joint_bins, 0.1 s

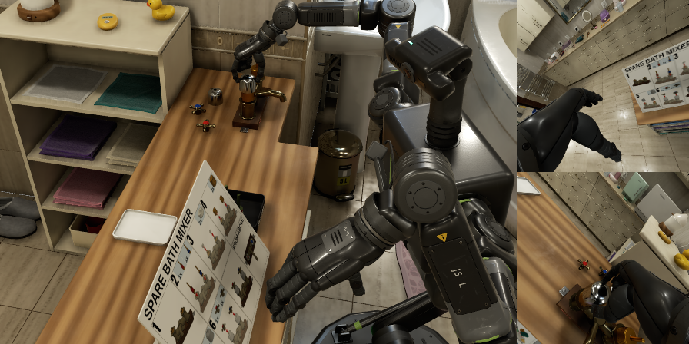R joints 57 118 -56 97 116 -48 -14, 344 -621 952, 0 0 -100, 99 -10 0, 28, tips 15 17 124, 15 76 125, 6 45 62, -10 42 56, -22 41 51. L joints 129 66 -60 93 89 -115 27, 406 393 1215, 0 0 -100, -100 0 0, 96, tips 15 12 123, 21 -106 124, 4 -106 125, -13 -107 122, -28 -104 102. Torso joints 197. Base. Camera 579 870 1838, -14 -76 -64, -99 16 2

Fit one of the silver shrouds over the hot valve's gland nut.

128 127 128 128 128 129 128 34 128 128 128 128 128 128 128 128 128 128 128 128 128 128 128 128 128 128 128 128 128 128 255 128 128 128 128 128 128 128 128 128 128 128 128 128 128 128 128 128 128 128
